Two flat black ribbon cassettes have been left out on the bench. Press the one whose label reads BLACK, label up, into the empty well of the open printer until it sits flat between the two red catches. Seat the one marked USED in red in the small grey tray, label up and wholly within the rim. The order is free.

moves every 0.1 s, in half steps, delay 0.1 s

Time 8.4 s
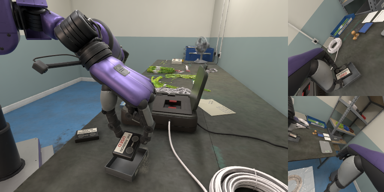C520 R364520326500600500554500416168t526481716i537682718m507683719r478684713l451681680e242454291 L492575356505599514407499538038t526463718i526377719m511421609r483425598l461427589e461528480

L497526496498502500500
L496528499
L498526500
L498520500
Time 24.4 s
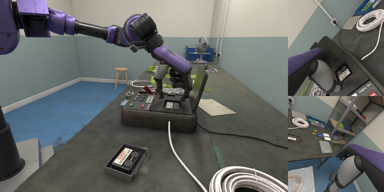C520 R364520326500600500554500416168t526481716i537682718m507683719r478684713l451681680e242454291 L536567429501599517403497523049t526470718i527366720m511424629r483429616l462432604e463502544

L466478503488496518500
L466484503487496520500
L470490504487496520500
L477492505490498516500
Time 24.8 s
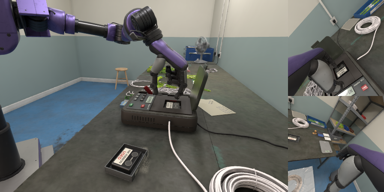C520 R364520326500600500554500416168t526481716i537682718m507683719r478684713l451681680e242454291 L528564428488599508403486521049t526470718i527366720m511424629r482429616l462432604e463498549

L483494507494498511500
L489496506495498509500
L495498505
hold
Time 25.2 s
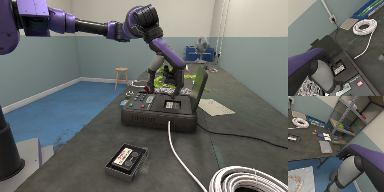C520 R364520326500600500554500416168t526482716i537682718m507683719r478684713l451681680e242454291 L525563428482598504404481521049t526470718i527366720m511424629r482429616l462432604e462496550

hold
hold
L499510504
L499524504
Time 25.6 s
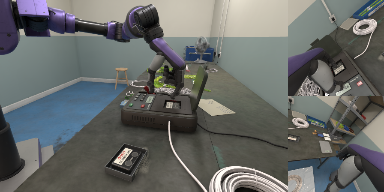C520 R364520326500600500554500416168t526481716i537682718m507683719r478684713l451681680e242454291 L525563428482598504404481521049t526470718i527366720m511424629r483429616l462432604e462496550

L499532504
L499528504e504532475
L499520506
L501512504
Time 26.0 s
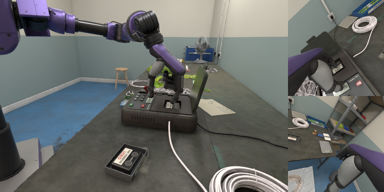C520 R364521326500600500554500416168t526482716i537682718m507683719r478684713l451681680e242454291 L525570428481598505404481521049t526470718i527366720m511424629r482429616l462432604e462496550

L501510504
L499508504
hold
hold
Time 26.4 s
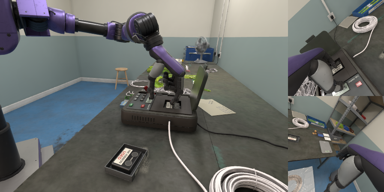C520 R363520326500600500554500416168t526481716i537682718m507683719r478684713l451681680e242454291 L525571428482598504404482521049t526470718i527367720m511424629r482429616l462432604e462496551

Li499498500
hold
L499502506
L499488506i500498500
L499468508
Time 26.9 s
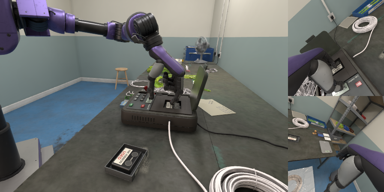C520 R364520326500600500554500416168t526481716i537682718m507683719r478684713l451681680e242454291 L525571428482598504404482521049t526470718i526367720m511424629r482429616l462432604e462496551

L494446515
L490436528i500501500
L482450545
L479470560
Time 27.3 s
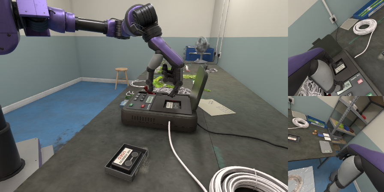C520 R363520326500600500554500416168t526481716i537682718m507683719r478684713l451681680e242454291 L523560431482598504404482521049t526470718i526366720m511424629r482429616l462432604e462491553

L473480567
L473482567e481428535
L473484567e478446532
L473488567e478468530
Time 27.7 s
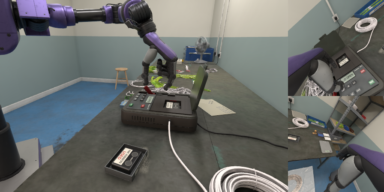C520 R363520326500600500554500416168t526482716i537682718m507683719r478684713l451681680e242454291 L517556445483598504404482521049t527470718i526366720m511424629r482429616l462432604e453460568

L470492571e476466528
L463494578e470458529
L460500575e471458522
L459510563e481472511
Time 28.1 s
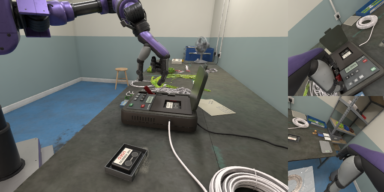C520 R364520326500600500554500416168t526482716i537682718m507683719r478684713l451681680e242454291 L510555459483598503404482521049t527470718i526366720m511424629r482429616l462432604e444447576

L462518546e496492503
L470518531
L471516521
L468514515
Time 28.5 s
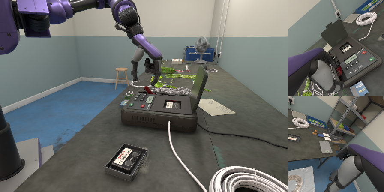C520 R364520326500600500554500416168t526481716i537682718m507683719r478684713l451681680e242454291 L502560468482598503404482521049t527470718i526366720m511424629r482429616l462432604e435436582

L463514511
L465512509
L469516509
L471518510
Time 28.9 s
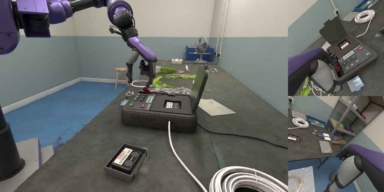C520 R364520326500600500554500416168t526482716i537682718m507683719r478684713l451681680e242454291 L495562469482598504404482521049t527470718i526366720m511424629r482429616l462432604e433434583

L475522508
L477524507
L481522507
L487520506
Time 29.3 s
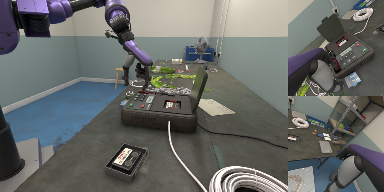C520 R364520326500600500554500416168t526481716i537682718m507683719r478684713l451681680e242454291 L490568471482598504404482521049t527470718i526366720m511424629r482429616l462432604e433434583

L491516505
L492512503
L494506503
hold
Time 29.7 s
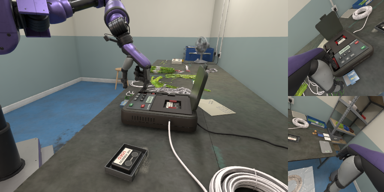C520 R364520326500600500554500416168t526482716i537682718m507683719r478684713l451681680e242454291 L488571471482598504404481521049t527470718i526366720m511424629r482429616l462432604e434434582

hold
hold
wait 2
L498482502t500504500i500495500
L498462502t500511500i500488500
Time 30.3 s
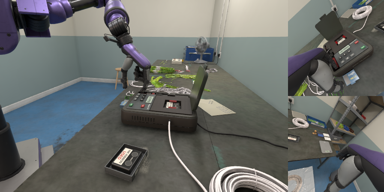C520 R364520326500600500554500416168t526481716i537682718m507683719r478684713l451681680e242454291 L488571471481598504404481521049t527470718i526366720m511424629r482429616l462432604e434434582

L500442502
R496498503 L498432502i500494500
L501420504
L500412502
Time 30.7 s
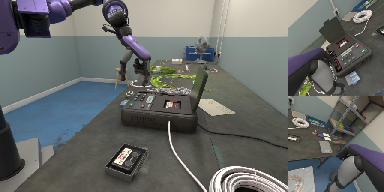C520 R363521326500600500554500416168t526481716i537682718m507683719r478684713l451681680e242454291 L488558471482598504404482521065t526481718i526355720m511424629r482429616l462432604e429430585

L500410502
L498416502
L501428504
L500440502500502502500
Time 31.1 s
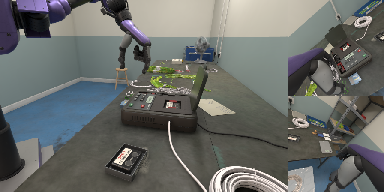C520 R363521326500600500554500416168t526482716i537682718m507683719r478684713l451681680e242454291 L488540471483598504404482521066t526481718i526355720m511424629r482429616l462432604e422424588

L500454502
L500468502
L498484502
hold
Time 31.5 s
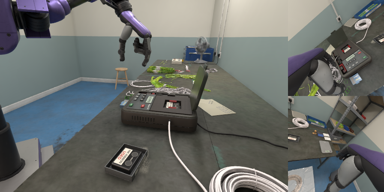C520 R363521326500600500554500416168t526481716i537682718m507683719r478684713l451681680e242454291 L488531471482598504404482521066t526481718i526355720m511424629r482429616l462432604e419422589

hold
hold
hold
hold
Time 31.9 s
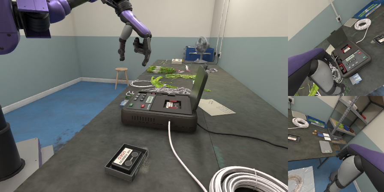C520 R363521326500600500554500416168t526481716i537682718m507683719r478684713l451681680e242454291 L488531471482598504404481521066t526481718i526355720m511424629r482429616l462432604e419422589

hold
hold
hold
hold
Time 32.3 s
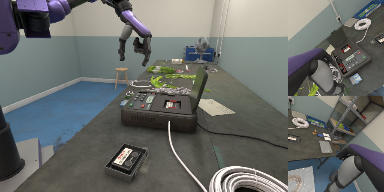C520 R363521326500600500554500416168t526481716i537682718m507683719r478684713l451681680e242454291 L488531471482598504404481521066t526481718i526355720m511424629r482429616l462432604e419422589

hold
hold
hold
hold
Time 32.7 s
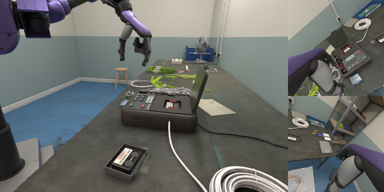C520 R363521326500600500554500416168t526481716i537682718m507683719r478684713l451681680e242454291 L488531471482598504404481521066t526481718i526355720m511424629r482429616l462432604e419422589

done
